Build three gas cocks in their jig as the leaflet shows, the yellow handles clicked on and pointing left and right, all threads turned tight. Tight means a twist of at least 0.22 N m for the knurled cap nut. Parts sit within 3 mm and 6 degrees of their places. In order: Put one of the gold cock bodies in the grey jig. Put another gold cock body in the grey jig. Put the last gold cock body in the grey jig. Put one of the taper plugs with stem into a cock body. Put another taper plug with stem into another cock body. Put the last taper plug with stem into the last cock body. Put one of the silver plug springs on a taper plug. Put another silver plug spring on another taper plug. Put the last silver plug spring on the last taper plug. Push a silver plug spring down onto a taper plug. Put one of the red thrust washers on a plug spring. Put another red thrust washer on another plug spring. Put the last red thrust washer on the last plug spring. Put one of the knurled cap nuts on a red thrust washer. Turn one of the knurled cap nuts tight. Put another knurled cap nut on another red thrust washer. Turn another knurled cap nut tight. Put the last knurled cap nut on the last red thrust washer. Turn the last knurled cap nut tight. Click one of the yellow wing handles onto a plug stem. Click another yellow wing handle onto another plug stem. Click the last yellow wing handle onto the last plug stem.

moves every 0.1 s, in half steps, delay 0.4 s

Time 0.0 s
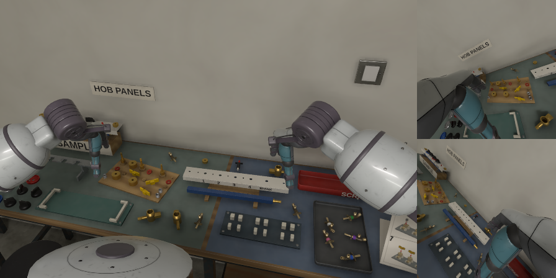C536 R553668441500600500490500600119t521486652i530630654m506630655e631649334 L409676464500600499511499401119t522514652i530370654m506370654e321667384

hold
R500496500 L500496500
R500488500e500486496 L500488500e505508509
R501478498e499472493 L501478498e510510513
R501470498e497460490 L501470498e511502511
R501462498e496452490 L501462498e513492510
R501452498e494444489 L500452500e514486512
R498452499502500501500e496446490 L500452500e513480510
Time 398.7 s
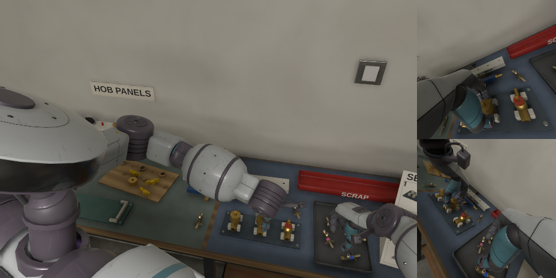C536 R597720416492599509482490598028t521524653i522591655m509554593e600622284 L541729442501600500515499401040t521472653i534412655m509412655e440656463

hold
Lt500498501i500503500m500503500
L499500497500502500500t500496501i500505500m500506500
L498500499500508500500t500496500i500505500
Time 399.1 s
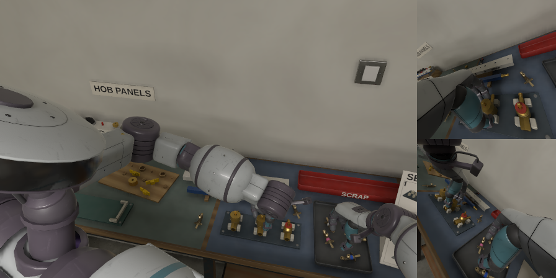C536 R597720416492599509482490598028t521524653i522591655m509554593e600622284 L540728442500600500527500404040t521472653i534412655m509412655e445655460

L498500499500516500500t500494500i500505500m500500499
L500500500500536500500t500494500i500505500e479476520
L500500500499572502500i500501500
L497500501499604502500t500499499i499502499m500502499e419440549
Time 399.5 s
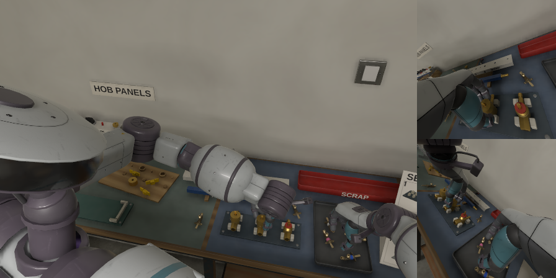C536 R597720416492599509482490598028t521524653i522591655m509554593e600622284 L541728442500600500526500403035t521470654i534415655m509415655e446655460

L493500501500620500500t500494498i499505499m500506499
L492498503498622499500t500488496i499507498m500509498e395440546
L493500501497618501500t500484495i499507498m500508498
L496498505498612499500t499484496i499507498m500508498e421442528
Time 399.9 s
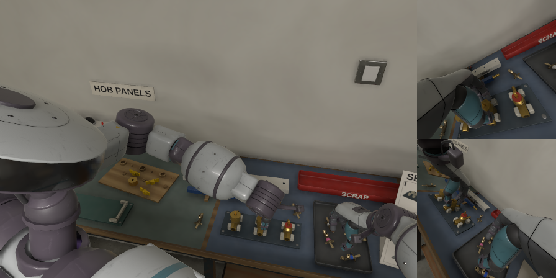C536 R597720416492599509482490598028t521524653i522591655m509554593e600622284 L541729442499600500488500401029t522465654i534418655m509414654e441651464

L497500503496596498500t499485496
L496500505496580500500e474438511
L497500503496570500500m499509497
L498500504496562500500e519424497
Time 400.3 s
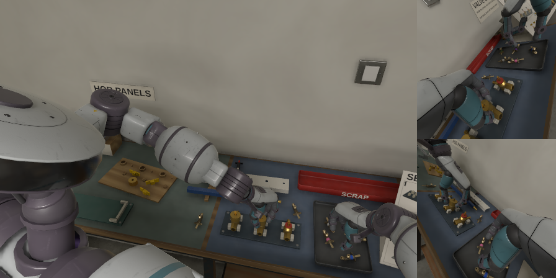C536 R597720416492599509482490598028t521524653i522591655m509554593e600622284 L540729442498600502417499444026t523464653i534420654m509416654e422638473

L500500504497550501500
L500500506498540499500
L500500504498536499500e517478496
L500500504499536502500e497524503
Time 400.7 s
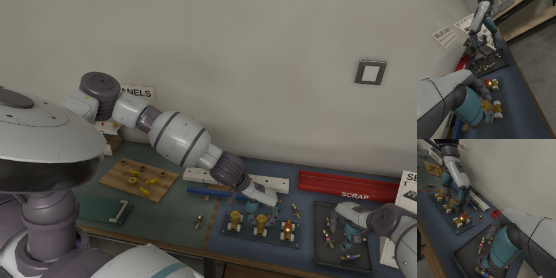C536 R597720416492599509482490598028t521524653i522591655m509554593e600622284 L539729442499600501400499498026t523464653i534420654m509415654e416626476

L502500505499536502500e480566507
L500500504499538502500e472590506
L500500504497546501500t498486496e478600500
L501502503497556501500
